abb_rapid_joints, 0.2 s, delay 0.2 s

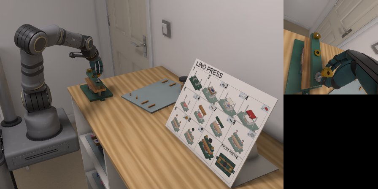R joints 94 22 127 130 -13 29 -9, 368 199 1075, 0 0 -100, 67 74 0, 23, tips 13 21 104, 20 56 106, 5 57 106. Torso joints 593. Base. Camera -3 -1245 1652, 34 83 -43, 91 -41 -7
MoveAbsJ [94.2,22.0,126.5,129.5,-13.0,28.6,-9.3], vmax, fine, tool0;
g_MoveTo 23.3;
Set_thumb [12.7,20.6,104.4];
Set_index [19.8,56.1,105.6];
Set_middle [4.9,56.8,105.5];
Set_torso [592.7];
Set_base [0.0,0.0,0.0];

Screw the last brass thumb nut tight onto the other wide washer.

MoveAbsJ [96.8,22.7,129.5,131.5,-15.0,26.7,-7.6], vmax, fine, tool0;
g_MoveTo 8.8;
Set_thumb [13.3,32.1,101.6];
Set_index [18.9,50.8,104.5];
Set_middle [4.7,50.5,103.5];
Set_base [-0.1,0.0,0.0];
